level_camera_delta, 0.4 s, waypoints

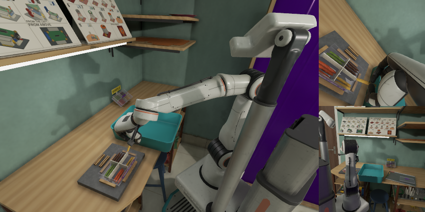R -116 529 568, 18 94 28, -90 4 44, 0, tips 24 54 155, 26 78 157, 10 64 89, -14 60 80, -32 60 73. Base. Camera 652, 2 49 87, 100 -4 0

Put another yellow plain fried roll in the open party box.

R483525466501499500500t501506497i501496498m500500501r500500500l501499500 B500500500
